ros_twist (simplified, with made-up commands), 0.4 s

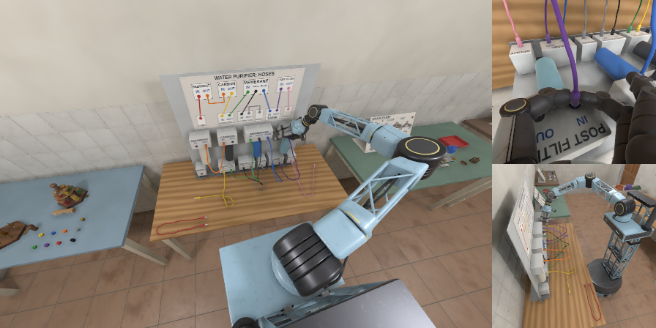R 764 -327 1142, 36 31 -88, 12 92 37, 8, tips 0 -15 158, 30 94 176, 0 16 158, -30 95 176. Base. Head -16 50. Camera 14 182 1888, 62 -18 -77, -28 -96 0

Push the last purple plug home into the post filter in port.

twist: {linear: {x: 0.027, y: -0.003, z: -0.001}, angular: {x: 0.00, y: 0.00, z: 0.00}}
gripper: {position: 0.000}
thumb: {thumb_x: 0.000, thumb_y: 0.000, thumb_z: 0.000}
index: {index_x: 0.000, index_y: 0.000, index_z: 0.000}
middle: {middle_x: 0.000, middle_y: 0.000, middle_z: 0.000}
ring: {ring_x: 0.000, ring_y: 0.000, ring_z: 0.000}
cmd_vel: {linear: {x: -0.001, y: 0.000}, angular: {z: -0.002}}
head: {pan: 0.00, tilt: 0.00}
